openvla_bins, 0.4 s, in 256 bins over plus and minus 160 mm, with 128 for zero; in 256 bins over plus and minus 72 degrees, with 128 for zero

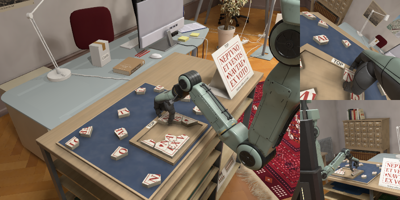R 68 81 1201, 6 83 55, -68 -37 63, 26, tips 19 26 148, 19 87 150, 8 54 76, -13 51 67. Base. Camera 777, -5 -84 -55

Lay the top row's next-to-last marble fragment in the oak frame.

128 129 130 128 128 128 23 128 128 128 128 128 128 128 128 128 128 128 128 128 128 128
